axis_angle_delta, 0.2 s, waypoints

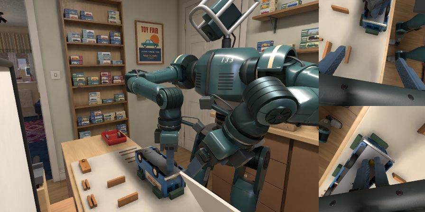R 431 68 97, 0 -1 -100, 74 67 -1, 12. L 447 211 163, -7 -56 -82, -99 13 0, 100. Base. Camera 773 432 390, -63 -75 -21, -76 64 -2

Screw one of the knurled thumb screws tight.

right position: 0.0 0.0 0.0; rotation: 0.00 0.00 -1.00 28.0; gripper: 0.0
left position: 0.0 0.0 0.0
base: 0.0 0.0 0.0
